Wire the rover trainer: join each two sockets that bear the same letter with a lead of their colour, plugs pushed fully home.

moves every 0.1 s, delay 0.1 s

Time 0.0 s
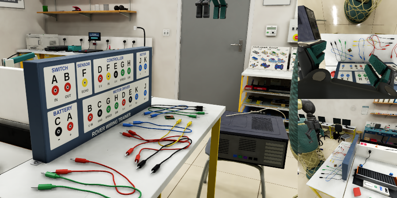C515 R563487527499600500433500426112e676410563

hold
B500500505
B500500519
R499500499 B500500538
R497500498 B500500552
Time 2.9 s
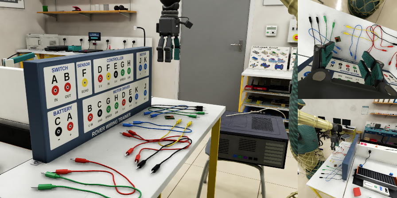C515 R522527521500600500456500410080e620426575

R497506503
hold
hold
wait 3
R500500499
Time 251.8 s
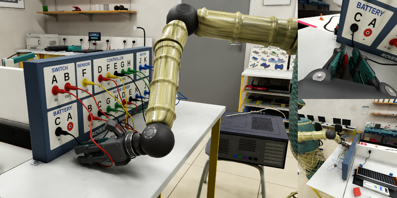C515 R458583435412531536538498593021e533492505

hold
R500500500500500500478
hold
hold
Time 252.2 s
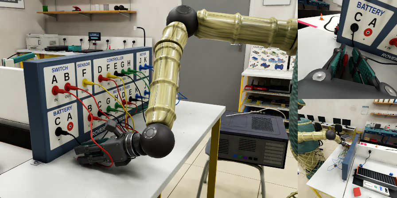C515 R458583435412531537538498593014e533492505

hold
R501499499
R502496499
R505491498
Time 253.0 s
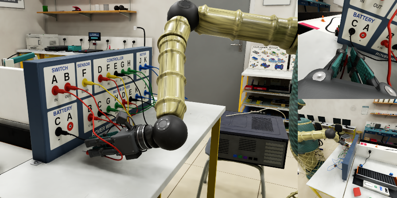C515 R469574432412531537538499592011e534486506

R519470510500504500500
R508472518500505500500
R495480521500505500500
R483488522
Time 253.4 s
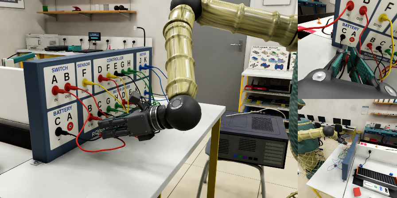C515 R474563438415532542544499590011e537478512

R472498520
R466504520500501500500e502501509
R467507518
R473506513
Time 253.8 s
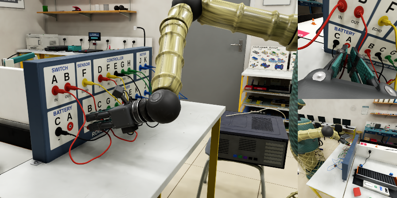C515 R460563447416532544545498589011e538478516

R483504508
R491501505
R497501502
hold
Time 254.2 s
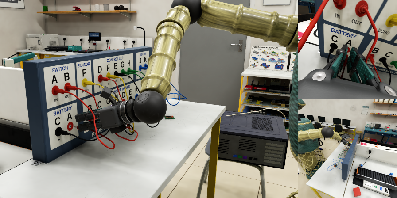C515 R455564449416532543545499589011e538480517

hold
hold
hold
R498500500
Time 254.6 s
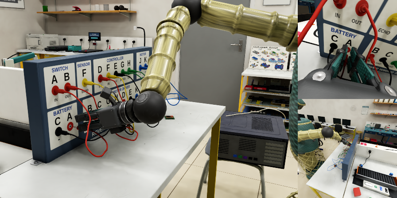C515 R455565449416532543545499589011e538480517

R496500501
R493501503
R491501505
R492500505
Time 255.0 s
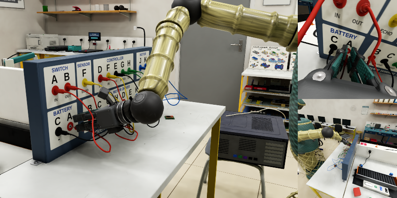C515 R452565450416532543545498589011e538480517

R494499503
hold
R498500501
hold
hold
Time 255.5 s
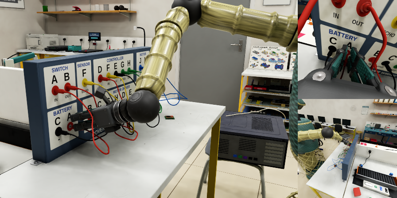C515 R451565451416532543545498589011e538480518

R494500503
R491500504
hold
R496500502500500501510
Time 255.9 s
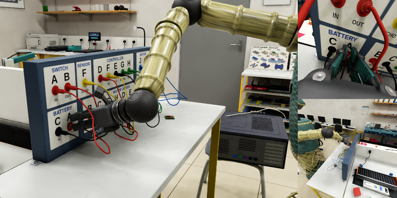C515 R450565452416532543545498589011e538481518

R497500501500499501505
R498500501
hold
R502499499
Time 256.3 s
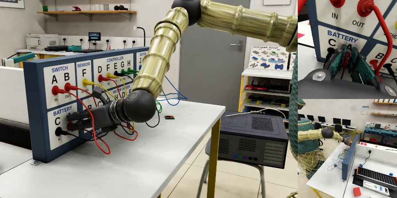C515 R449565452415532543545499589017e538481518

R505500497
R509500496
R510499495
R509499496
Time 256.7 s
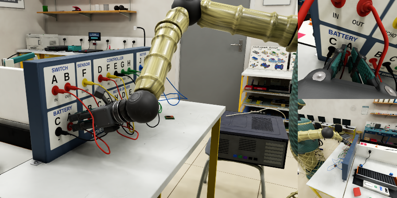C515 R451565451415532543545499590017e538480518

R505500497
hold
R500500500
R500500500500500500491
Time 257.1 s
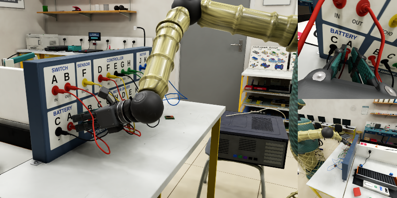C515 R453565450415532543545499590017e538480518

hold
hold
hold
R499500501
R496500503e500497498
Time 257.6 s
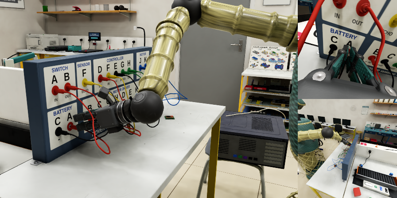C515 R453565450415532543545499590006e538480518

R491500506
R486499510
R483500512
R480500515501501501500
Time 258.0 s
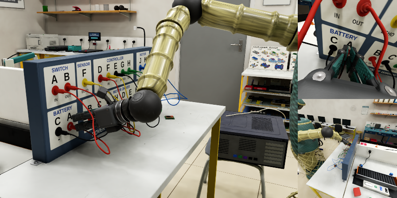C515 R452565451415533542544499590007e538480518

R479501515
R479501514
hold
R480501514
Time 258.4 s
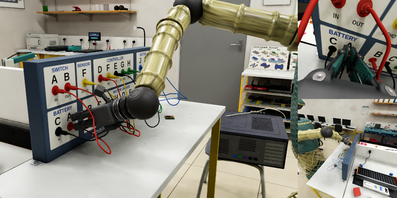C515 R451565451416535542544498590007e538480519

R484501512
R489501508
R494501504
R499501501
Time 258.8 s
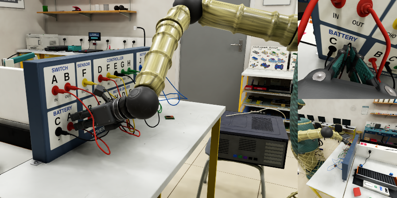C515 R451565451416535542544498590007e538480519

R500501500501500503517
R500501501
R500501500
hold
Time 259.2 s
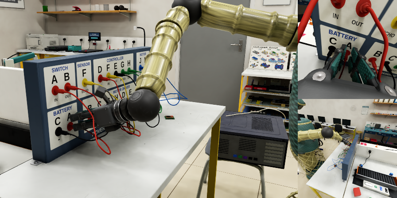C515 R451565451415532543545499589024e538480518

hold
hold
hold
R500500501
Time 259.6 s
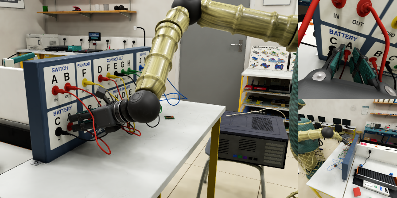C515 R451565451415532543545499590024e538480518

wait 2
R500499501
hold
R500500500
hold
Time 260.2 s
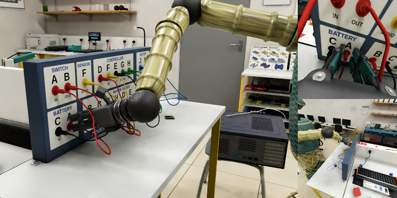C515 R451565451415532543545499590024e538480518

hold
R505499498
R512498495
R523496488
R533495483e499494490
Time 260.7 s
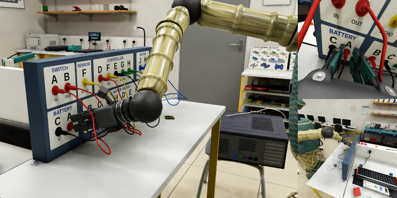C515 R455564450415532542544499590024e538479518

R541494479e499492488
R545493478e498495487
R547493476e497497485
R547494477e497497484
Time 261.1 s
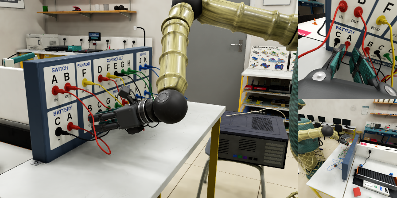C515 R473562441415532542544499590024e538476513

R547494477
R546493476501501500536
R545494477
R542494479
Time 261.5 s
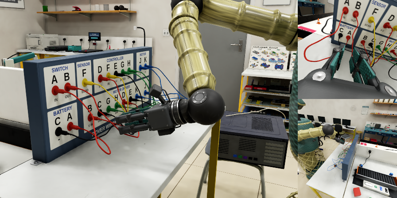C515 R493559431415531542544499590038e536477505

R535495483e496502482
R527496486e497501483
R518498490e498496486
R510499494e500492488
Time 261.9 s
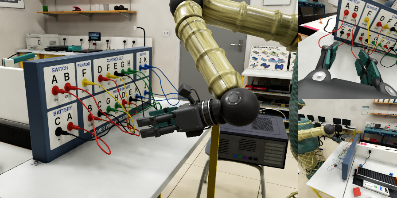C515 R507557424415531543544499590060e535477499

Re501492492
hold
hold
hold
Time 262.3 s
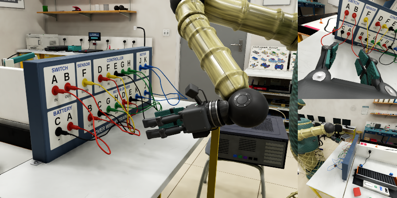C515 R508557423415531543545498589060e535475496

hold
hold
hold
hold
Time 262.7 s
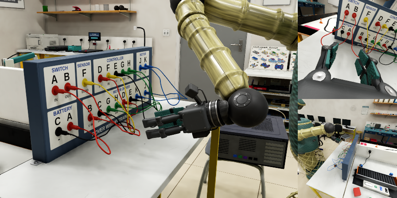C515 R508557423415531543545498589060e535475496

hold
hold
hold
hold
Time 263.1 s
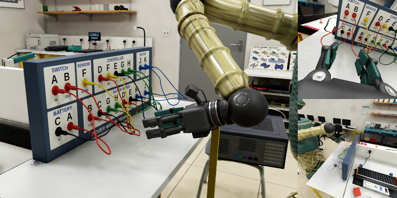C515 R508557423415531543545498589060e535475496

done
